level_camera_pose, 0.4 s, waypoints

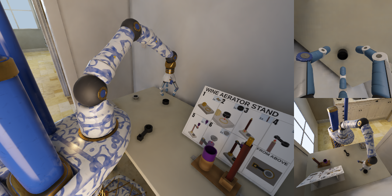R 153 435 845, 0 100 -2, -87 1 50, 74, tips 0 -45 147, 39 22 147, -39 22 147. Base. Camera 562, 0 50 87, 100 -1 0
R538609461500600498413501550074t500500500i500500500m500500500 B500500500

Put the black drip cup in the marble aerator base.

R540622474500600499413500550074t500499500
